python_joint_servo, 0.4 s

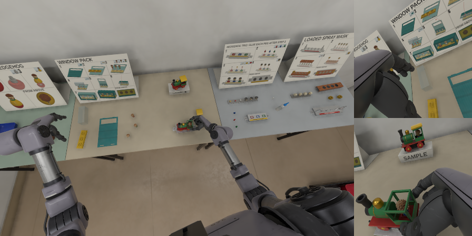R joints -13 9 96 47 -37 21, 436 -206 50, 21 75 -63, 93 -35 -11, 23, tips 15 20 124, 23 71 125, 5 45 63, -12 43 55, -28 41 51. L joints 24 25 91 24 -77 1, 592 424 251, 0 0 -100, -100 0 0, 96, tips 15 12 123, 26 -106 124, 5 -106 125, -16 -106 122, -40 -102 103. Torso joints 595. Base. Camera 212 -20 882, 34 -13 -93, -36 -93 0
right.servo_j([-0.221, 0.152, 1.672, 0.822, -0.653, 0.367])
right.gripper.move(0.023)
right.move_thumb(0.015, 0.020, 0.124)
right.move_index(0.023, 0.071, 0.125)
right.move_middle(0.005, 0.045, 0.063)
right.move_ring(-0.012, 0.043, 0.055)
right.move_little(-0.028, 0.041, 0.051)
left.servo_j([0.415, 0.428, 1.583, 0.428, -1.348, 0.011])
left.gripper.move(0.096)
left.move_thumb(0.015, 0.012, 0.123)
left.move_index(0.026, -0.106, 0.124)
left.move_middle(0.005, -0.106, 0.125)
left.move_ring(-0.016, -0.106, 0.122)
left.move_little(-0.040, -0.102, 0.103)
torso.move(0.595)
base.move(0.000, 0.000, 0.000)

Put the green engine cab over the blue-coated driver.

right.gripper.move(0.033)
right.move_thumb(0.015, 0.012, 0.124)
right.move_index(0.024, 0.080, 0.125)
right.move_middle(0.005, 0.044, 0.068)
right.move_ring(-0.012, 0.042, 0.059)
right.move_little(-0.028, 0.040, 0.054)
left.move_ring(-0.016, -0.105, 0.122)
